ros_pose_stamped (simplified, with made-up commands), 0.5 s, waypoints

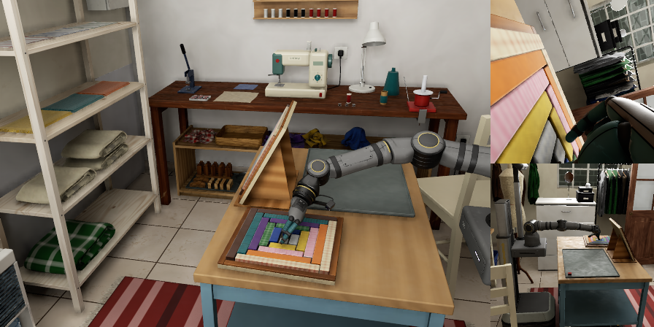R 667 175 33, 43 27 -86, 6 95 32, 18, tips 13 17 105, 13 59 105, 5 38 53. Base. Camera 539 1178 702, 21 -89 -40, -98 -21 -3
pose: {position: {x: 0.6672, y: 0.1751, z: 0.0332}, orientation: {x: 0.063, y: 0.963, z: 0.153, w: 0.211}}
gripper: {position: 0.0183}
thumb: {thumb_x: 0.0130, thumb_y: 0.0173, thumb_z: 0.1049}
index: {index_x: 0.0125, index_y: 0.0586, index_z: 0.1051}
middle: {middle_x: 0.0053, middle_y: 0.0378, middle_z: 0.0525}
base: {forward: 0.0000, left: 0.0000, turn_left: 0.000}

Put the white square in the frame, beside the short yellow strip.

pose: {position: {x: 0.6683, y: 0.1795, z: 0.0332}, orientation: {x: 0.069, y: 0.963, z: 0.153, w: 0.213}}
gripper: {position: 0.0174}
thumb: {thumb_x: 0.0129, thumb_y: 0.0179, thumb_z: 0.1043}
index: {index_x: 0.0125, index_y: 0.0596, index_z: 0.1051}
middle: {middle_x: 0.0053, middle_y: 0.0373, middle_z: 0.0592}
base: {forward: 0.0000, left: 0.0002, turn_left: 0.000}
